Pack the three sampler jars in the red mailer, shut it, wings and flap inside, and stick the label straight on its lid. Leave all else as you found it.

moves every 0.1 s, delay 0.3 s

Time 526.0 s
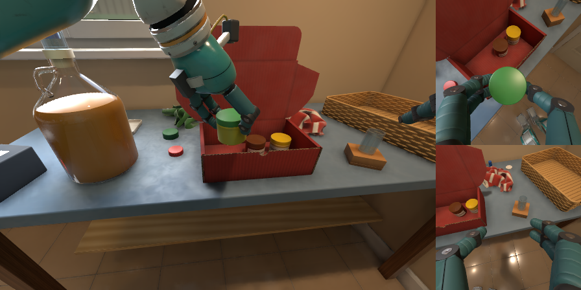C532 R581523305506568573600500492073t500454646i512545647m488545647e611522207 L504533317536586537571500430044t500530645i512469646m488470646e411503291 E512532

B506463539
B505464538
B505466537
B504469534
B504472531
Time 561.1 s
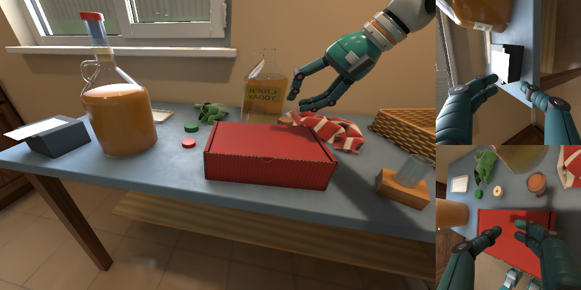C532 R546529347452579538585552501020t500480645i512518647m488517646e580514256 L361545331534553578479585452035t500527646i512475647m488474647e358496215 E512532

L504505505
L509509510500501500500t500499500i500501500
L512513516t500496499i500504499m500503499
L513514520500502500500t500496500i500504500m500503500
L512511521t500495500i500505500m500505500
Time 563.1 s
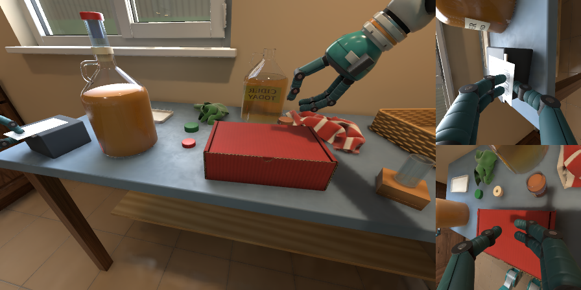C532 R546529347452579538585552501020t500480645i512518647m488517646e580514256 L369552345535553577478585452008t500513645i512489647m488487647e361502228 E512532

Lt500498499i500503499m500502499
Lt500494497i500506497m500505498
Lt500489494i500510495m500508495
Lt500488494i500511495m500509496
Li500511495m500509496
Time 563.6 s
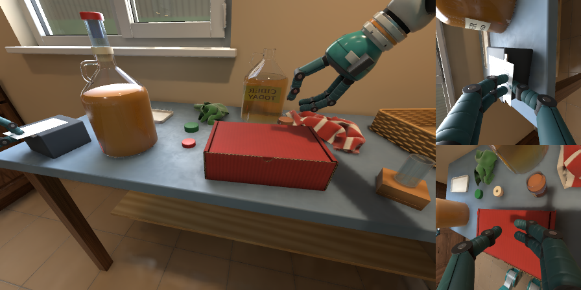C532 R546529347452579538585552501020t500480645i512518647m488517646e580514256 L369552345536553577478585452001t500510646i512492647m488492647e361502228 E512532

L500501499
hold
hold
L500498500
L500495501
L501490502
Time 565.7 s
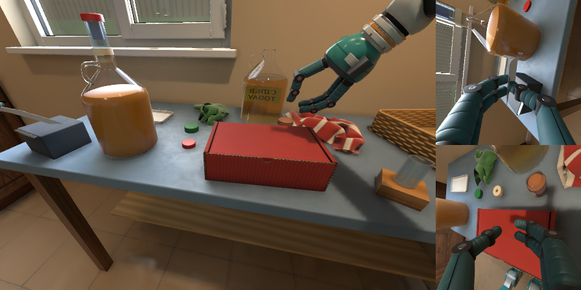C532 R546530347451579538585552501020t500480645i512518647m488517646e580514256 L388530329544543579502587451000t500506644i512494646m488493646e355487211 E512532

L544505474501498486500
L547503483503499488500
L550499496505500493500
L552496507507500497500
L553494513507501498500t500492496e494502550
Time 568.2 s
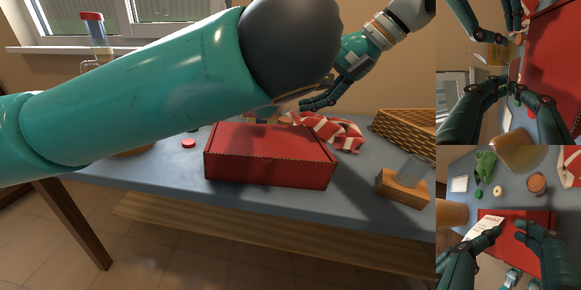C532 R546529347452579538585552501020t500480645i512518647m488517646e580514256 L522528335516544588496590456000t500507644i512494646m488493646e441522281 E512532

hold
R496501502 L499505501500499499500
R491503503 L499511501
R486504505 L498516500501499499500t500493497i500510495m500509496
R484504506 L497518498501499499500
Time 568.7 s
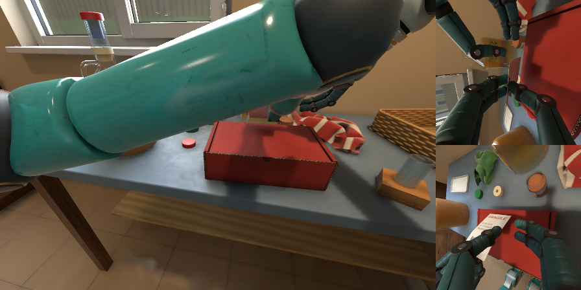C532 R546529347452579538585552501020t500480645i512518647m488517646e580514256 L526528336512547587493588453000t500507644i512494646m488493646e448520282 E512532

R482505507 L498519496500499499500
R481506507 L499519493
R481506506 L499518492498500500500e498505495
R482507505 L498516491497500501500
R484510505 L498515492495500501500
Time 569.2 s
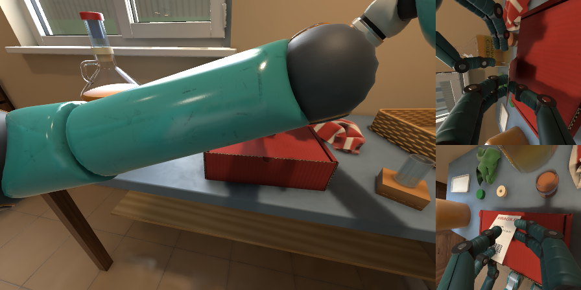C532 R539531350451579538585552501020t500480645i512518647m488517646e575514258 L525536335511547588496588454000t500507644i512495646m488494646e446524279 E512532

R484514504 L499515491493500501500
R487515502 L499511493494500501500
R490516501 L499508495496500500500
R495515501 L500505496497500500500
R498513500
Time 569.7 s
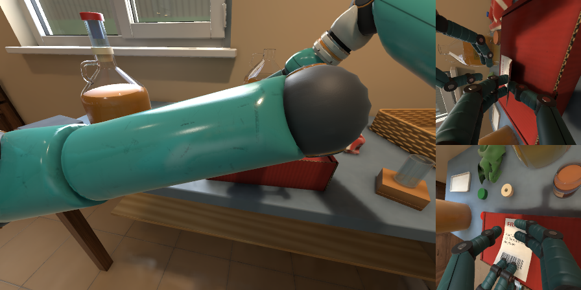C532 R530536353452579538585552500020t500480645i512518647m488517646e569514260 L525545331510553584495585447000t500507644i512495646m488494646e446527276 E512532

R499510500
R500508500
R501507500
R501508499m500502501
R501509499 L500500500
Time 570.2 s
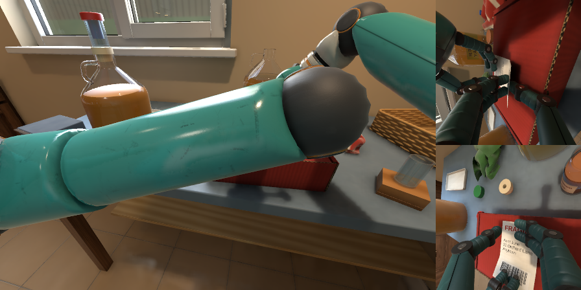C532 R527544353452579538585552500020t500480645i512518647m488517646e567516259 L524547329510557582494582444000t500507644i512495646m488494646e446527275 E512532

R500509499m500506503
Rm500509504
Rm500512505
R498507499m500513505
Rm500515506
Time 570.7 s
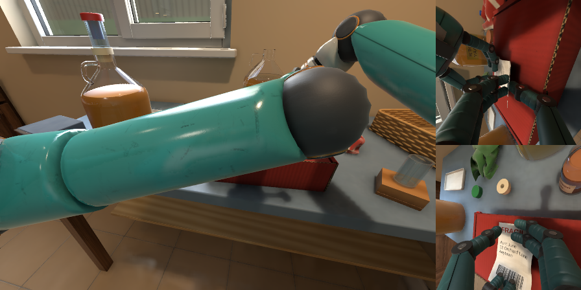C532 R528546353452579538585552501017t500480645i512518647m488511643e567517259 L524547329510557582494582444000t500507644i512495646m488494646e446527275 E512532

R498508499m500517506
R499512499m500518506
R499516499m500520506 Lt500494497i500507496m500506497
R499517499m500522507 Lt500498499i500503499m500502499
Rm500525508 Lt500501500i500499500m500499500
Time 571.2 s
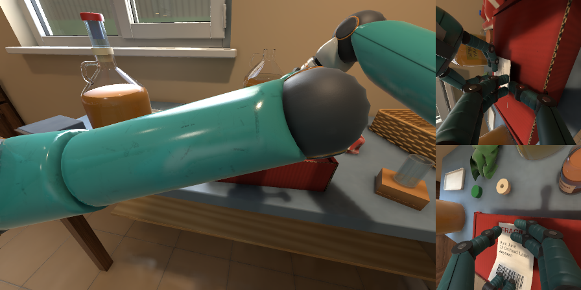C532 R528546353452579538585552501017t500480645i512518647m488511644e567517259 L524547329510557582494582444000t500507644i512495646m488494646e446527275 E512532

Rm500528508 L500499500t500502500i500497500m500498500
Rm500530509 Lt500503500i500496500m500496500
Ri500502501m500533509 Lt500504500i500495500m500495500
Rm500535509 Lt500505500i500494501m500494501
Rm500537509 Lt500506500i500495501
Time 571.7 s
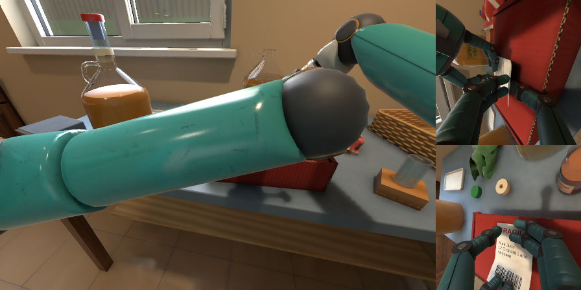C532 R528546354452579539586552501015t500480645i512517646m488508642e567517259 L524548329510557582494582444000t500509645i512494646m488493646e446528275 E512532

Rm500539508 Lt500505500
Rm500540508 Li500498500m500498500
Rm500541507 Lt500503500
Ri500500499m500542507 L500500500i500499500
Rm500543507 L500500499
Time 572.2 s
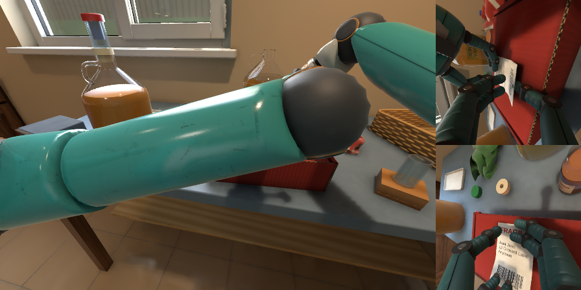C532 R528546354452579538585552501016t500480645i512518647m488509643e567517259 L524547329510556582494583444012t500516645i512487647m488487646e446528275 E512532

Rm500543507 Lt500502501
R499517499m500544506 L499500498
Rm500545506 L499500497
Ri500500501m500545506 L499501497t500501500
Rm500546505 L499501497
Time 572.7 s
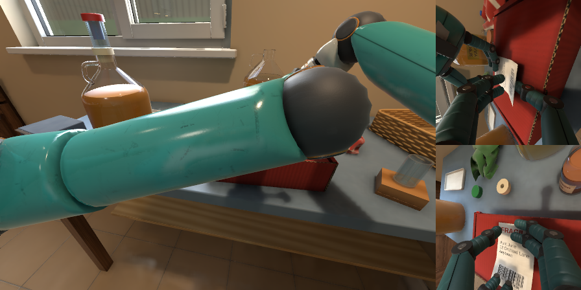C532 R528546354452579538585552501017t500480645i512518646m488511644e567517259 L524547329510556582495583444014t500517645i512486647m488486646e446528275 E512532

L500500496
Rm500546505 L500500496t500501500
Rm500546505 L500500496t500500499
Rm500547504 L500500496t500499500
L500500495
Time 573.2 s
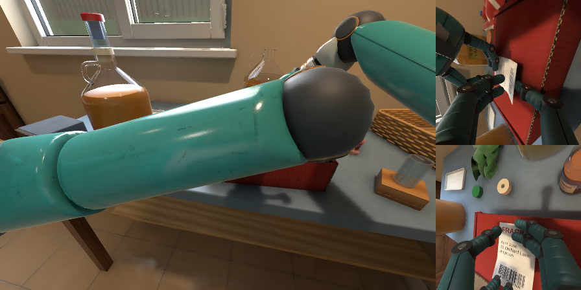C532 R527545353451579538585552501018t500480645i512518647m488512644e567517259 L524547328510556582495583444015t500517646i512486647m488486646e446528275 E512532

Rm500547504 L500500495
Rm500547504 L500500495t500499499
Rm500547504 L500500495
L499500496t500499499
L499501500
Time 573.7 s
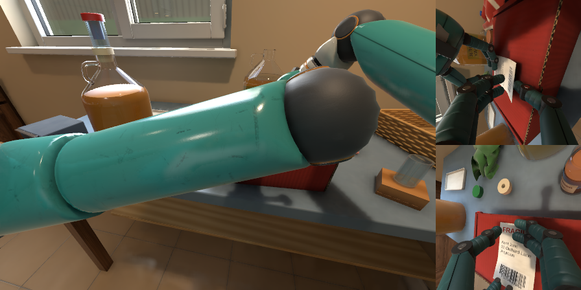C532 R527545353451579538585552501018t500480645i512518647m488514644e567517259 L524547327510556582495583444014t500517647i512486647m488486646e446528274 E512532

R502520499499500500500 L500501501
L500500500
L500501499
L500501499
L500501499
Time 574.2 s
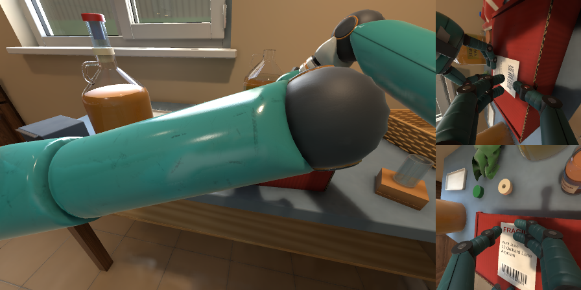C532 R527545354451578539585552501019t500480645i512518647m488515644e567517259 L524546325510556582494583444013t500516645i512486647m488486646e445529274 E512532

L501501499
L500501499
hold
hold
hold
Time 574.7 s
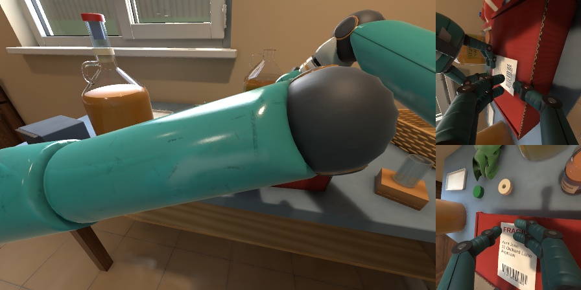C532 R527545354451578539585552501019t500480645i512518647m488515644e567517259 L524546323510556582494583444013t500516645i512486647m488486646e445529273 E512532

Rm500545504 L501501502
hold
L502501503
L502502504
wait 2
R502513499 L498500496500499499500t500502500i500498500m500498500e498500501
R502508499 L495499489499498498500t500504500i500495500m500495500
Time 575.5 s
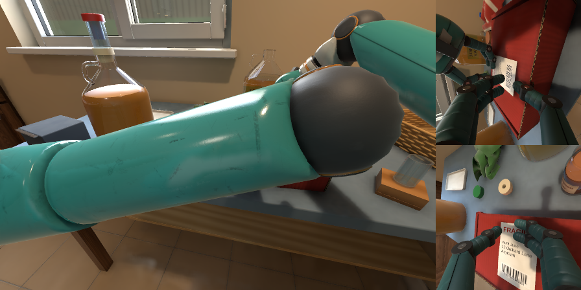C532 R527545354451578539585552501019t500480645i512518647m488515644e567517259 L524546323510556582494583444013t500516645i512486647m488486646e446529273 E512532

R501508500 L489498485498495493500t500512500i500487500m500487500
R499509501m500540503 L482498482496492488500t500519500i500480500m500480500
R496511503 L475498485495489484500t500525500i500474500m500475500
R492512505m500535502 L471496490494487481500t500520500m500480500
R488513506m500532502 L470494497493486479500e479512482
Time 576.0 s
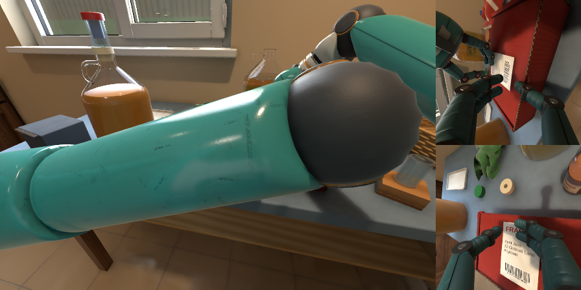C532 R526544353451579538585552501022t500480645i512518647m488521647e567516259 L521545319510557582501582443022t500520645i512481647m488481646e444531272 E512532

R485515506m500528503 L469491503492486479500
R486516503m500523503 L469488509492486479500
R489517500m500519504 L469486512492485479500
R497517498m500516504 L470485515492485479500i500499500
R503518497m500512504 L471484517492486479500e493504491
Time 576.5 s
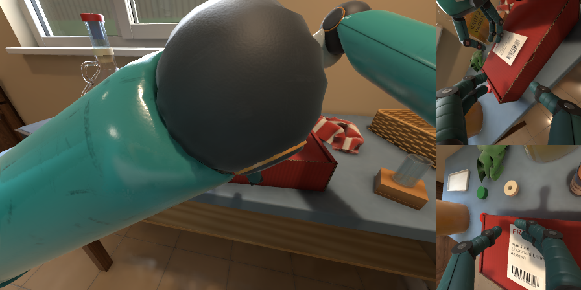C532 R522542355452579539586551501027t500480645i512518647m488531647e564514262 L507541314513562577541568439072t500546646i512456647m488456647e433538262 E512532

R511518497m500510504 L471484518493486479500e495503494
R516516496m500511504 L470483519493485479500e498503494
R519514496m500514505 L471484517493486479500e502503495
R521510496m500519505 L474483516494487480500
R521510497 L479488513494489484500
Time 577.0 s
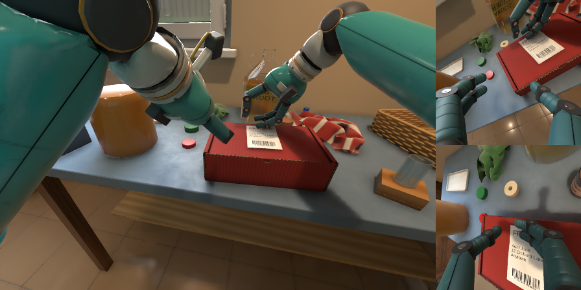C532 R523543355453579539586551501023t500480645i512518647m488524648e564515261 L491533321518567572578535448074t500546646i512455647m488455646e428541256 E512532

R518509498m500523504 L485491510496492489500
R512509498 L492497506498495494500
Rm500524503
hold
Rm500525502
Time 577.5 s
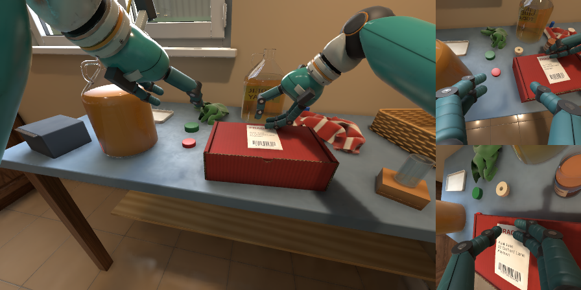C532 R531544354451578539585553501019t500480645i512518647m488515648e569516259 L479524328525568569593501464074t500546646i512455647m488455646e431542254 E512532

hold
Rm500525502
L500501500
L500502499
hold
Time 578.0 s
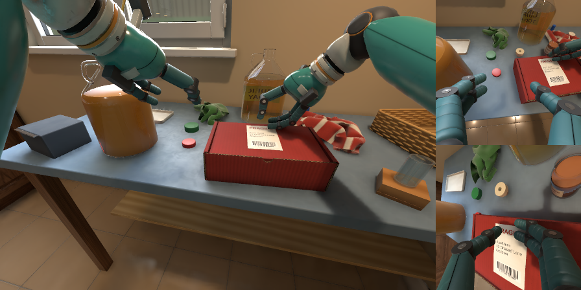C532 R532544354451578539585553501020t500480645i512518647m488517647e569516259 L478524329525568569594500466074t500546646i512455647m488455646e431542254 E512532

hold
hold
R503509495
R503509489
R502509482m500522504
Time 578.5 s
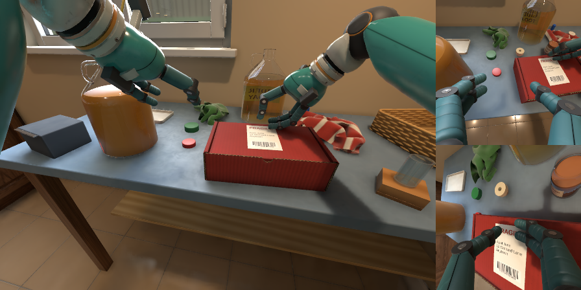C532 R532544354451578539585553501020t500480645i512518647m488518646e569516259 L478524328525568569594500466074t500546646i512455647m488455646e431542254 E512532

R500509477
R497509478
R494509482m500518504
R489508489m500517504
R482508496m500515504
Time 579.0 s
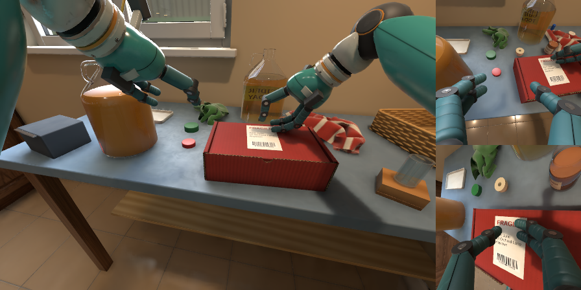C532 R532544348452578539585552502022t500480645i512518647m488522647e571521254 L478525328525568569594500466074t500546646i512455647m488455646e431542254 E512532

R477508501m500513503
R474508504m500511503
R476507502m500510503
R480507499m500509503
R485506493m500508503
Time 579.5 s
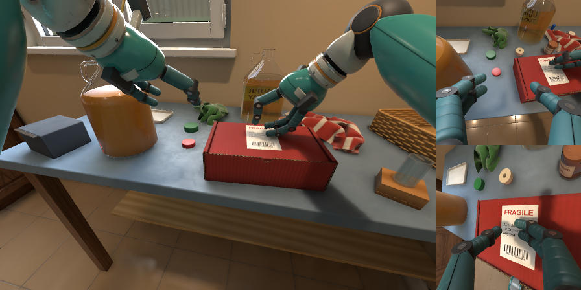C532 R525543344452579539586552501024t500480645i512518647m488524648e568523253 L478525328525568569594500466074t500546646i512455647m488455646e431542254 E512532

R490506485m500507502
R494506479m500505502
R497506478m500505501
R502505482m500504501
R508505487m500504501
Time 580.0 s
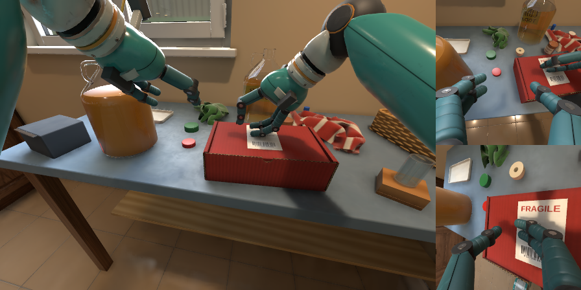C532 R517543342452579539586552501023t500480645i512518647m488524649e564525252 L478525328525568569594500466074t500546646i512455647m488455646e431542254 E512532

R514505492m500504501
R520505495m500504501
R523504497m500504501
R523505497
R519505497m500505501
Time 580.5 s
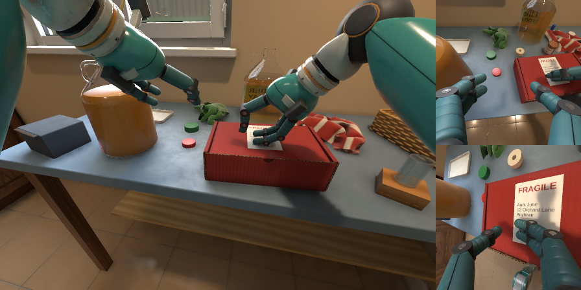C532 R519544334452579538585552501021t500480645i512518647m488520648e566530246 L478524328525568569594500466074t500546646i512455647m488455646e431542254 E512532

R515505498m500506501
R511504499m500507501
hold
R503503500m500509502
hold
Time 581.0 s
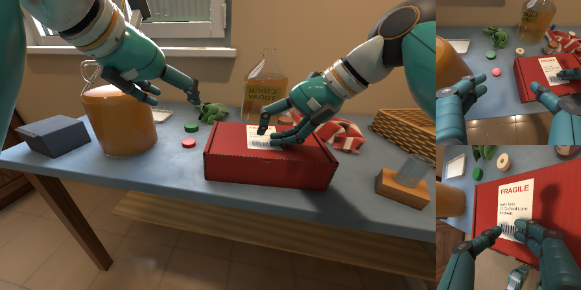C532 R529545333451579538585552501020t500480645i512518647m488516646e571530244 L478524328525568569594500466074t500546646i512455647m488455646e431542254 E512532

Rm500510502
R502505500
R502509501m500511502
R499510502m500511503
R491509503m500513504
R483508504m500515506
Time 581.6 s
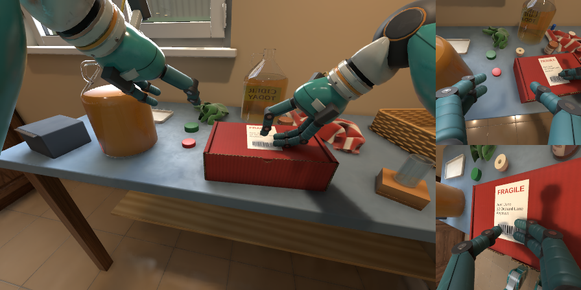C532 R530545333451579538585552501019t500480645i512518647m488515645e572530244 L478525328525568569594500466074t500546646i512455647m488455646e431542254 E512532

R477508504m500516506
R475508503m500517506
R476508503m500518506
R481509507m500519506
R487509512m500519506
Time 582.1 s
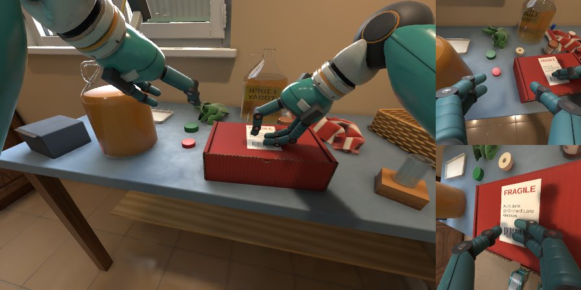C532 R524546335452579538586552501018t500480645i512518647m488514644e569530245 L478525328525568569594500466074t500546646i512455647m488455646e431542254 E512532

R494509518m500520506
R500509522m500521507
R507509520m500523507 L500500502
R514508512500501500500m500524507
R522509505m500527507
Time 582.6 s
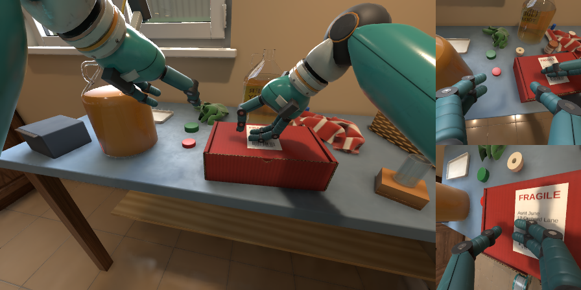C532 R517546341452579538585552501018t500480645i512518647m488513644e564527250 L478525328525568569594500466074t500546646i512455647m488455646e431543254 E512532

R527508500m500529506
R529509497m500531506
R526509496m500532505
R521509497m500534505
Rm500535504
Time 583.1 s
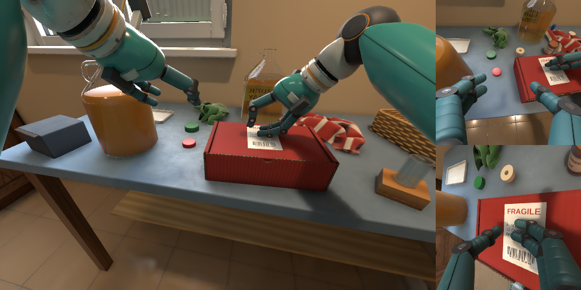C532 R525545344451578538585553501017t500480645i512518647m488511646e566524252 L478525328525568569594500466074t500546646i512455647m488455646e431542254 E512532

R506510499m500535504
Rm500536504
Rm500536504
R506506499m500537504
R506499499m500538504
R507490499m500536503
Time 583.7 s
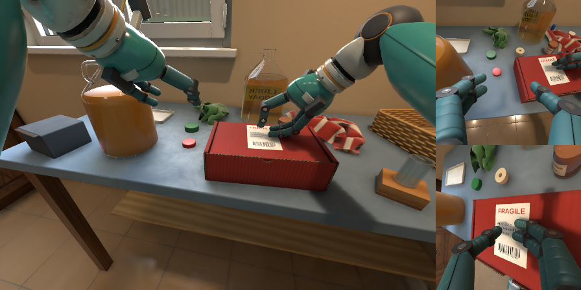C532 R530545344451578539585553501018t500480645i512518647m488513646e570525251 L478525328525568569594500466074t500546646i512455647m488455646e431542254 E512532

R508481497500501498500
R513477492502501496500t500492500i500509500m500530497
R520478484505502493500t500483500i500517500m500512496e519503489
R530484475508503490500t500482500i500519499m500493497
R538489469509504488500t500487500m500485499
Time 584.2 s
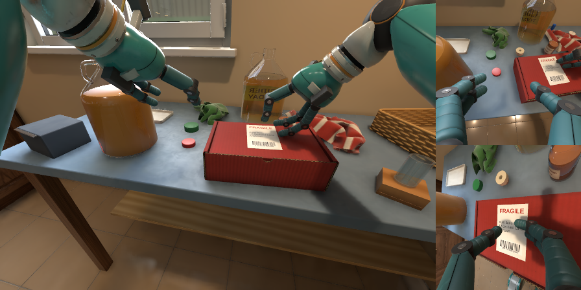C532 R532540342453579538586551500033t500480645i512518647m488543650e571523252 L478525328525568569594500466074t500546646i512455647m488455646e431542254 E512532

R541492468509504487500m500485500
R542492467509504486500i500503500
R542492467510505486500
R542493467510505486500
R541493468509504487500
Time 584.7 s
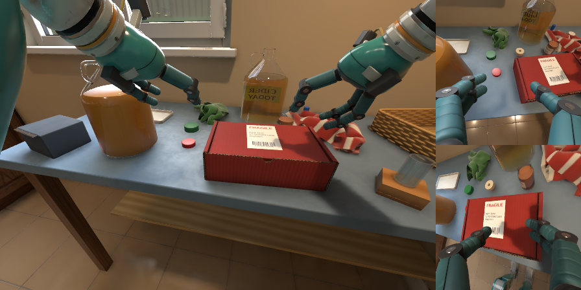C532 R549531330471580552594534500061t500462646i512537646m488542646e584528241 L478524328525568569594500466074t500546646i512455647m488455646e431542254 E512532

R540493468509504487500
R536494472508504488500e522500461
R528495478506503490500e518498468
R518497486504502494500
hold
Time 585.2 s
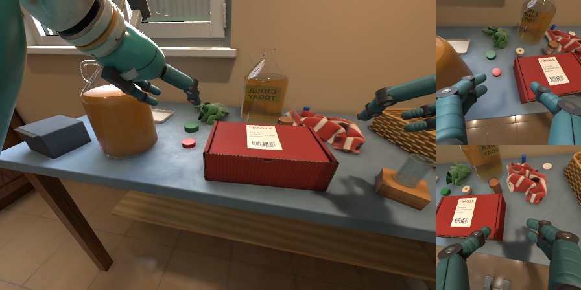C532 R572526312496573568599510496060t500461646i512538646m488538647e597532220 L478524328525568569594500466074t500546646i512455647m488455646e431542254 E512532

hold
hold
R500501500
hold
R501501500
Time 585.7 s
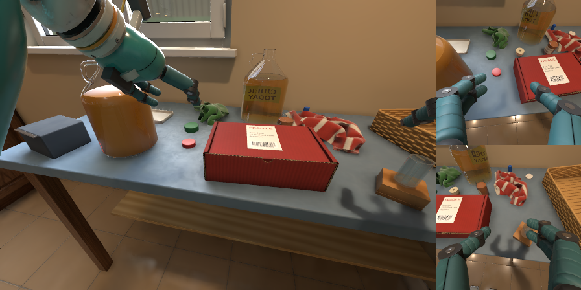C532 R581525306505568573600500493060t500461646i512538646m488538647e602532210 L478525328525568569594500466074t500546646i512455647m488455646e431542253 E512532

R501502500
hold
hold
hold
hold
hold
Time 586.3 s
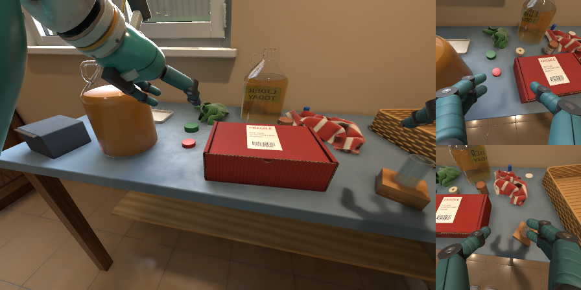C532 R581525306505568573600500493060t500461646i512538646m488538647e602532210 L478525328525568569594500466074t500546646i512455647m488455646e431542253 E512532

hold
hold
hold
hold
hold
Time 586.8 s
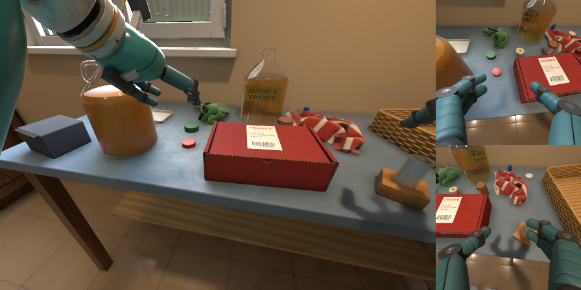C532 R581525306505568573600500493060t500461646i512538646m488538647e602532210 L478525328525568569594500466074t500546646i512455647m488455646e431542253 E512532

hold
hold
hold
hold
hold
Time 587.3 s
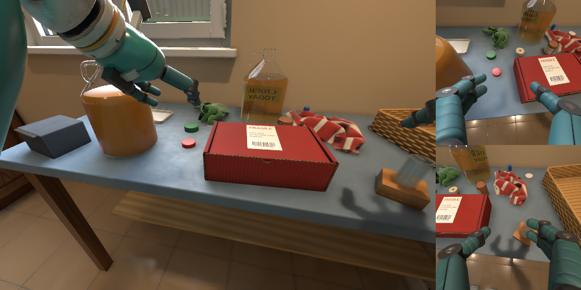C532 R581525306505568573600500493060t500461646i512538646m488538647e602532210 L478525328525568569594500466074t500546646i512455647m488455646e431542253 E512532

done
